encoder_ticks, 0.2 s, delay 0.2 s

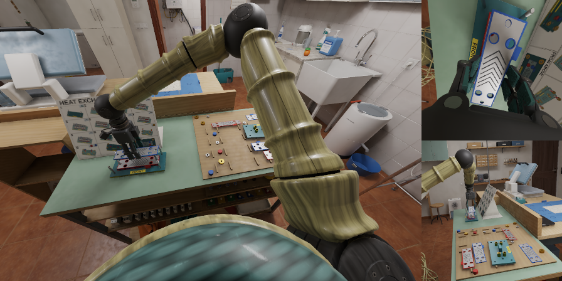R joints 119 8 62 102 -63 -64 1, 638 160 100, -1 0 -100, 98 -18 -1, 55. Torso joints 606. Base. Head -19 46. Camera 127 -27 596, 66 -23 -71, -33 -94 0
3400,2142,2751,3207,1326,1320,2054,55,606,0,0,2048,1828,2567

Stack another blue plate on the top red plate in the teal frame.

3396,2126,2748,3207,1323,1331,2067,46,606,0,0,2048,1829,2567
